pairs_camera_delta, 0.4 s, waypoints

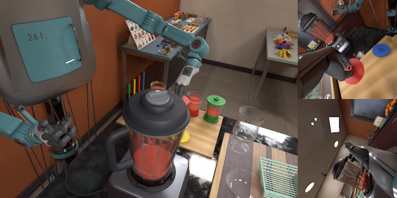R -199 48 542, 85 -53 -4, 26 48 -84, 0, tips 65 95 80, 23 80 105, 5 84 111. L 134 -8 879, -5 83 56, 48 -47 74, 13, tips 15 -33 123, 21 -62 125, 4 -60 124. Base. Camera 651, 5 -83 -56

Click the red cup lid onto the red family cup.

R: position x=+0 y=+0 z=+0 thumb thumb_x=-1 thumb_y=+0 thumb_z=+0 index index_x=+0 index_y=+0 index_z=+0 middle middle_x=+0 middle_y=+1 middle_z=+0 | L: position x=+123 y=-21 z=+39 rotation rx=+1.0 ry=-15.1 rz=-10.0 grip=-13 thumb thumb_x=+2 thumb_y=-12 thumb_z=-4 index index_x=-1 index_y=+11 index_z=-3 middle middle_x=+0 middle_y=+2 middle_z=-1
